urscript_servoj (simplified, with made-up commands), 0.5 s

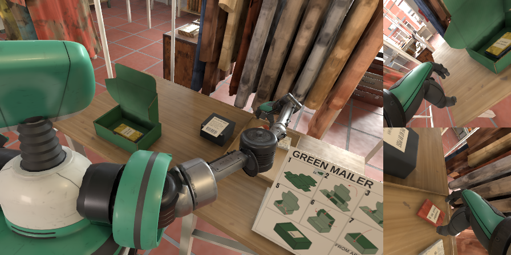R joints 105 57 -104 34 129 -53 -70, 657 -589 73, 16 -22 -96, 87 50 3, 71, tips 15 4 124, 24 90 126, 6 90 125, -10 40 66, -21 39 59. L joints 78 76 -57 107 91 -56 -5, 564 283 139, 11 -7 -99, -83 55 -13, 59, tips 14 -9 124, 24 -84 125, 6 -84 125, -9 -40 66, -22 -39 60. Torso joints 173. Base. Camera -175 -291 714, 75 3 -66, 11 -99 7
right: servoj([1.8365, 0.9990, -1.8139, 0.5898, 2.2562, -0.9163, -1.2260])
right: rq_move(66)
right: set_thumb([0.015, 0.004, 0.124])
right: set_index([0.024, 0.090, 0.126])
right: set_middle([0.006, 0.090, 0.125])
right: set_ring([-0.010, 0.040, 0.066])
right: set_little([-0.021, 0.039, 0.059])
left: servoj([1.3676, 1.3195, -0.9966, 1.8622, 1.5806, -0.9788, -0.0910])
left: rq_move(97)
left: set_thumb([0.014, -0.009, 0.124])
left: set_index([0.024, -0.084, 0.125])
left: set_middle([0.006, -0.084, 0.125])
left: set_ring([-0.009, -0.040, 0.066])
left: set_little([-0.022, -0.039, 0.060])
set_torso([0.173])
set_base([0.000, 0.000, 0.0000])

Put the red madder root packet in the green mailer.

right: servoj([1.7943, 1.0048, -1.7965, 0.6050, 2.2597, -0.8797, -1.2364])
right: rq_move(65)
right: set_thumb([0.015, 0.003, 0.124])
right: set_middle([0.006, 0.090, 0.126])
left: servoj([1.3673, 1.3198, -0.9965, 1.8619, 1.5820, -0.9786, -0.0919])
left: rq_move(96)
left: set_index([0.024, -0.083, 0.125])
left: set_little([-0.021, -0.040, 0.060])
set_base([0.000, 0.000, 0.0001])
